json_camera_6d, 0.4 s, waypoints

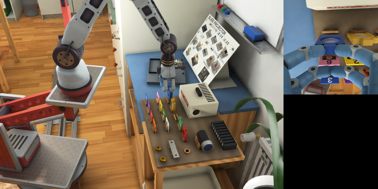R 125 -27 1403, 2 79 61, 16 60 -78, 13, tips 18 -15 131, 18 14 131, -18 7 127, -18 -6 127. Base. Camera 924, -1 -79 -61
{"arm": {"position": [0.125, -0.027, 1.403], "rotation": [0.987, -0.113, 0.116, 0.160, 0.599, -0.784], "gripper": 0.013, "thumb": [0.018, -0.015, 0.131], "index": [0.018, 0.014, 0.131], "middle": [-0.018, 0.007, 0.127], "ring": [-0.018, -0.006, 0.127]}, "base": [0.000, 0.000, 0.000]}

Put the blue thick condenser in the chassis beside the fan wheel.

{"arm": {"position": [0.125, -0.088, 1.368], "rotation": [0.985, -0.119, 0.124, 0.171, 0.596, -0.785], "gripper": 0.000, "thumb": [0.018, -0.009, 0.128], "index": [0.018, 0.005, 0.126], "middle": [-0.018, 0.005, 0.127], "ring": [-0.018, -0.004, 0.126]}, "base": [0.000, 0.000, 0.000]}
